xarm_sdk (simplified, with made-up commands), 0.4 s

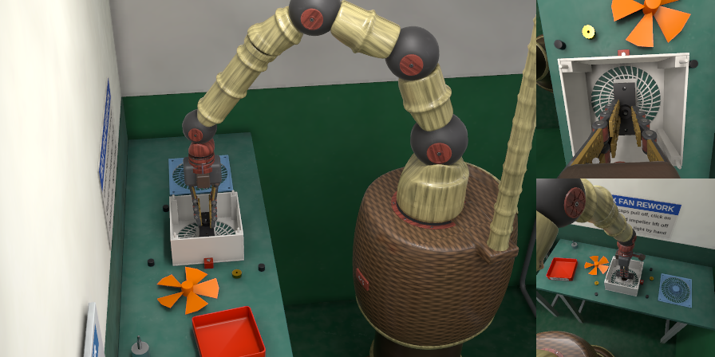R 509 -297 77, 0 1 -100, 96 -27 0, 20. Base. Camera 962 1227 1344, -31 -75 -59, -92 38 0
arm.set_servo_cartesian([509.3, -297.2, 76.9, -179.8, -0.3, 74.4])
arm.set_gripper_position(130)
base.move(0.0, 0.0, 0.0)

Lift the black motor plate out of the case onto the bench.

arm.set_servo_cartesian([521.6, -302.0, 131.2, -179.8, -0.3, 74.4])
arm.set_gripper_position(72)
base.move(-0.1, 0.0, 0.0)
